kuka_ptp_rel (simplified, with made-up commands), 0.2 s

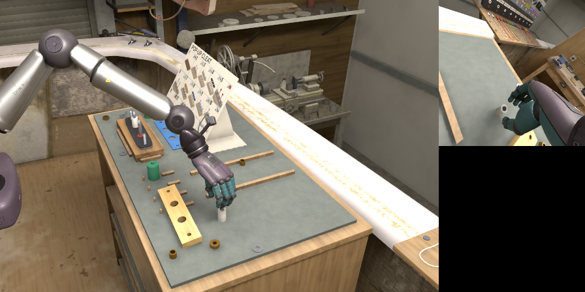R joints -10 52 -43 79 13 30 38, 647 -242 88, 0 0 -100, 51 -86 0, 34, tips 15 22 125, 21 71 126, 4 71 125, -12 71 122, -28 74 109. Torso joints 706. Base. Camera 270 -1053 792, 36 77 -52, 91 -42 0

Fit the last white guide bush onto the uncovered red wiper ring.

PTP_REL {A1 0.21, A2 0.12, A3 0.15, A4 0.13, A5 0.09, A6 -0.34, A7 -0.14}
GRIP(33.8)
